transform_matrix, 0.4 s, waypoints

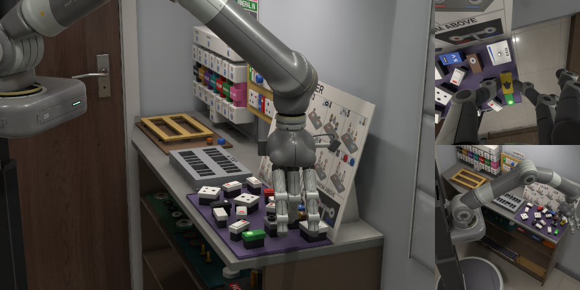R 726 -9 79, 1 -3 -100, 43 -90 3, 17, tips 0 -22 175, 30 104 172, 0 19 177, -30 104 172. Base. Camera 1068 -1284 633, -35 89 -30, 93 36 0
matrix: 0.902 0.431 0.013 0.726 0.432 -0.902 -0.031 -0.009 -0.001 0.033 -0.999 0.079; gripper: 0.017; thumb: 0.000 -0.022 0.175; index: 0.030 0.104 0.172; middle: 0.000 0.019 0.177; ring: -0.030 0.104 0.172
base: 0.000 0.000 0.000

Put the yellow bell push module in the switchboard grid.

matrix: 0.632 0.775 0.029 0.666 0.775 -0.631 -0.021 0.016 0.001 0.036 -0.999 0.109; gripper: 0.002; thumb: 0.000 -0.005 0.168; index: 0.030 0.095 0.176; middle: 0.000 -0.008 0.165; ring: -0.030 0.095 0.176
